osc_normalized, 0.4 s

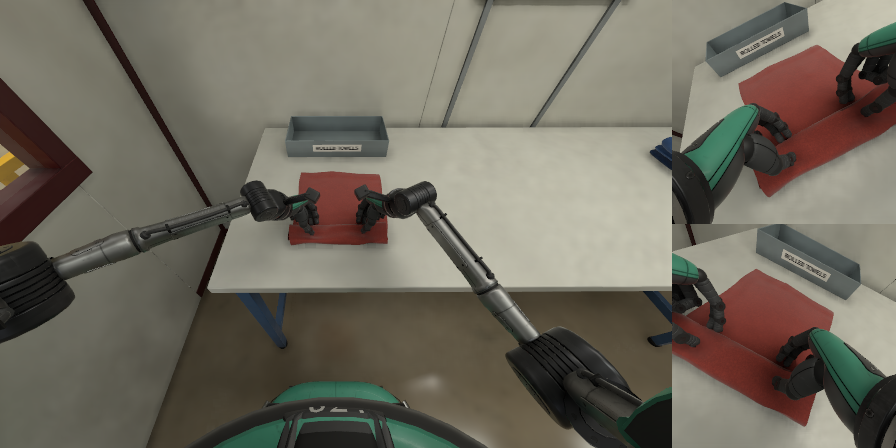R 540 -77 826, -8 30 -95, 100 7 -6, 23, tips 15 28 124, 24 66 125, 6 65 125, -10 40 66, -21 39 59. L 534 66 826, -7 -31 -95, -99 9 5, 23, tips 15 -28 125, 24 -66 125, 6 -66 125, -10 -40 66, -21 -39 59. Base. Head 0 46. Camera 114 0 1340, 64 0 -77, 0 -100 0

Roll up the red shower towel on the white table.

[-0.004, 0.000, -0.013, 0.000, 0.000, 0.000, 0.52, 0.000, 0.000, 0.000, 0.000, 0.000, 0.000, 0.000, 0.000, 0.000, 0.000, 0.000, 0.000, 0.000, 0.000, 0.000, -0.002, -0.003, -0.009, 0.000, 0.000, 0.000, 0.51, 0.000, 0.000, 0.000, 0.000, 0.000, 0.000, 0.000, 0.000, 0.000, 0.000, 0.000, 0.000, 0.000, 0.000, 0.000, 0.000, 0.000, 0.000, 0.000, 0.000]
